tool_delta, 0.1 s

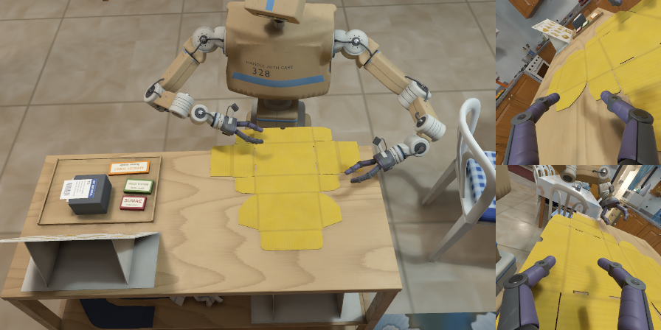R -6 1264 1053, 92 36 -15, -1 -35 -94, 66, tips 0 -44 146, 0 39 147. L 308 1255 855, -90 33 -28, -5 58 81, 65, tips 0 44 146, 0 -38 147. Base. Camera 2163, -3 81 59, 100 4 0

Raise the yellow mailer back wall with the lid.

R508472514501504515490t500508500i500497500 L482489501504503480496t500501500i500503500 B500500500
